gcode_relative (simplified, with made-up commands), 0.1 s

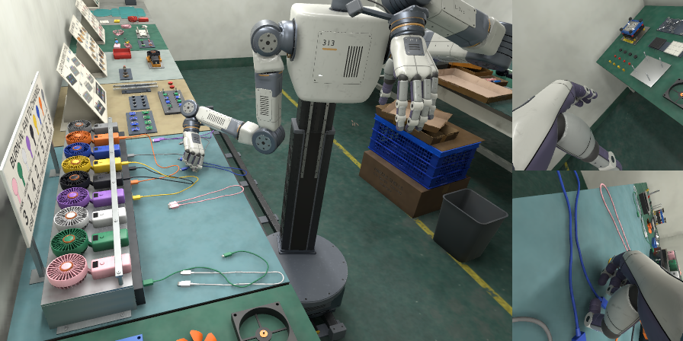R 49 -482 -2, 21 -35 -91, 86 51 0, 11, tips 17 29 106, 18 66 107, 6 44 74, -10 40 66, -21 39 60. L 607 -13 498, 0 0 -100, -100 0 0, 96, tips 15 12 123, 21 -106 124, 4 -106 125, -13 -107 122, -28 -104 102. Base. Camera 1285 -321 791, -84 6 -54, 4 100 5

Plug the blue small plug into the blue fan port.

T1 G91 G1 X-0.3 Y-1.9 Z1.4 A0.0 B0.0 C0.0 S13.2
T1 M100 (index) -0.7 -1.1 0.4
